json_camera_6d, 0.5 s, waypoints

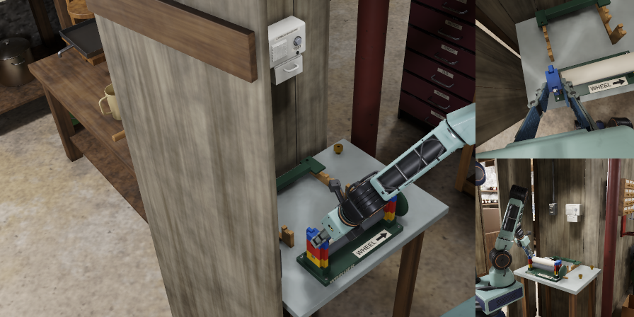R 221 205 1573, -23 42 88, 80 -44 42, 29. Base. Camera 2114, -8 -75 -65
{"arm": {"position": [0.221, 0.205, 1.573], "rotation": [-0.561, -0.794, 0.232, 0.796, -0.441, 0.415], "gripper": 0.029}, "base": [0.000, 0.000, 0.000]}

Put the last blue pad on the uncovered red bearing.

{"arm": {"position": [0.220, 0.205, 1.573], "rotation": [-0.566, -0.794, 0.222, 0.790, -0.445, 0.422], "gripper": 0.044}, "base": [0.000, 0.001, 0.000]}
